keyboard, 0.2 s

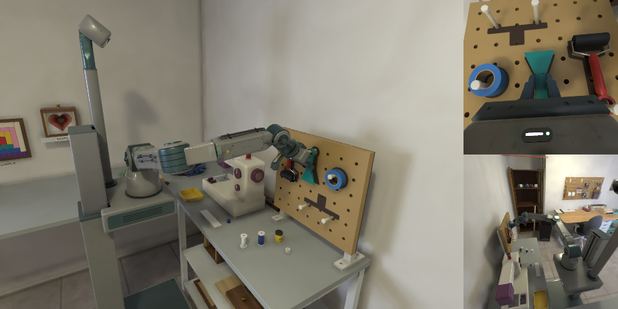R 307 362 970, 65 64 40, -52 0 85, 23. Base. Camera 722, 0 31 95, 100 -1 0

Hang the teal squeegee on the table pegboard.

> z17
